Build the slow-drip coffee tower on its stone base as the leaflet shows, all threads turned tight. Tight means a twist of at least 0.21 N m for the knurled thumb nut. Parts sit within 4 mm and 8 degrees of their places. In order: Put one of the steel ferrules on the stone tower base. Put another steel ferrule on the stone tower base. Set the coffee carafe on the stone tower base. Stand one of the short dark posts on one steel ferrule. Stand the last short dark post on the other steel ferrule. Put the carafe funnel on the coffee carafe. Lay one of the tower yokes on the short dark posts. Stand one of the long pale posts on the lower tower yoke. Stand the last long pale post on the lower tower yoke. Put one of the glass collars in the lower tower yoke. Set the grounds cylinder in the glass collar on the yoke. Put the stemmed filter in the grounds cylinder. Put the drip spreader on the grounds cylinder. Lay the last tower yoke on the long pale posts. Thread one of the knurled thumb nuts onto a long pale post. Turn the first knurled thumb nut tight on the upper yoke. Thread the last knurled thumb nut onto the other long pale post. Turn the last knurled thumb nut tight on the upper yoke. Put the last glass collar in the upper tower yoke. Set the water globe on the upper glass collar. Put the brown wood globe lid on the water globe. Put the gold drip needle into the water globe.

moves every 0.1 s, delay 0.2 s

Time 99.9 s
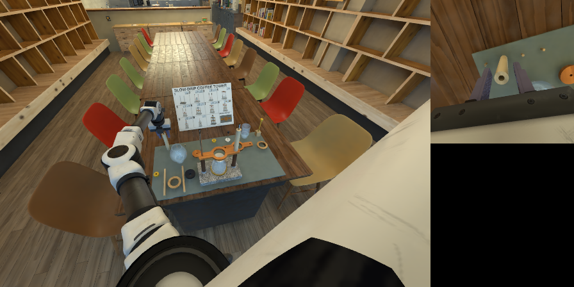C546 R427657413497598517598499518040e436589313 E468546

hold
hold
hold
hold
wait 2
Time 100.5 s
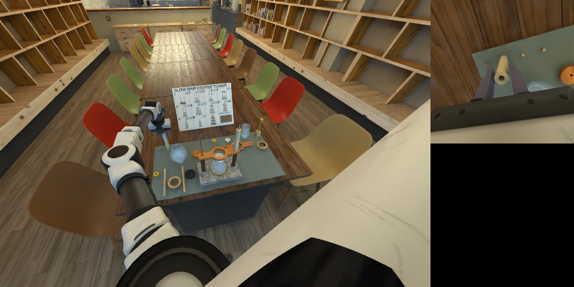C546 R427657413497598517598499518022e436589313 E468546

hold
R500498500
R500489500
R500479499
R503470497500502500500
R507465494500506499500
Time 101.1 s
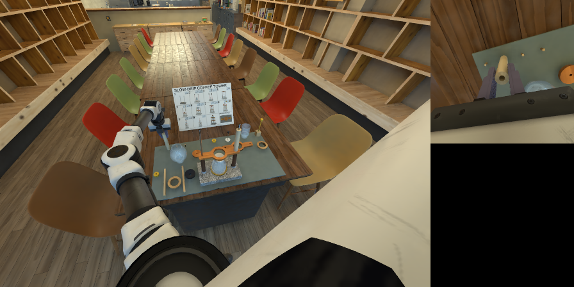C546 R427656413497598518598499517021e436588313 E468546

R514459488500511499500
R520455482500514500500
R524453479499517500500
R525453478499519500500
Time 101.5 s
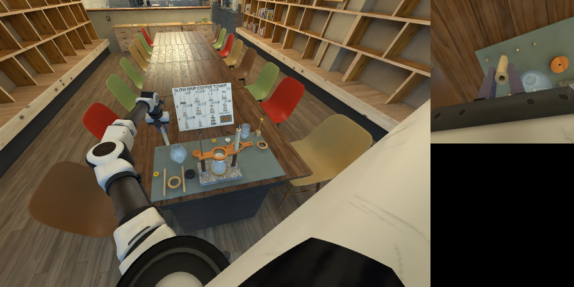C546 R429642411499598518600499510021e431581309 E468546

R525455479499520499500
R525457479500520499500
R525459479499520499500
R525461478499520500500
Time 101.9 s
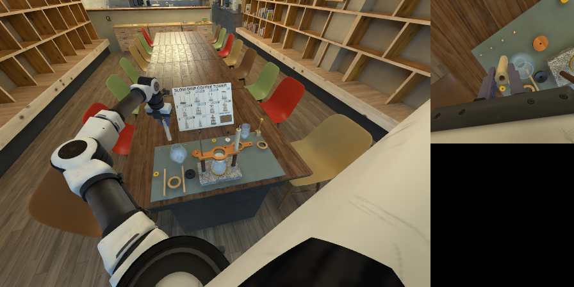C546 R439623402503598518599500484021e424571302 E468546

R526462479500520500500
R526463479500520500500
R527463478499520500500
R527463477499520500500
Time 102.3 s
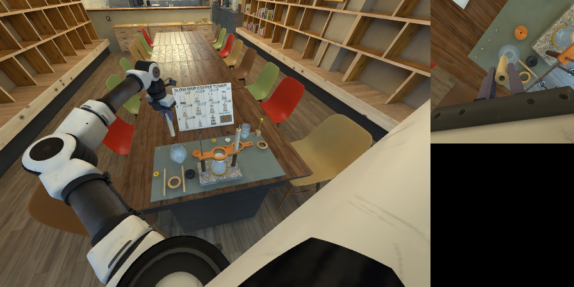C546 R449606393508598517590500457021e421564297 E468546

R528464476500520499500e500489497
R529464475500520499500
R532464474499520499500
R534464473499519500500
